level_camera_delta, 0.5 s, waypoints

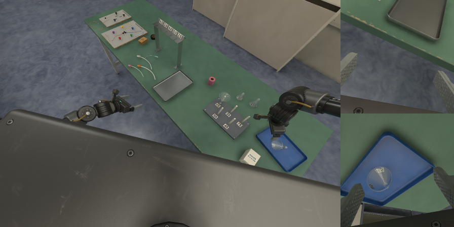R 569 673 229, 41 91 -6, 15 0 99, 100. L -235 697 428, 53 59 61, 78 -7 -62, 110. Base. Camera 799, 0 90 44, 100 0 0

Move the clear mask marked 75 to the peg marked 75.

R374464647511503567500 L500500500 B500500500
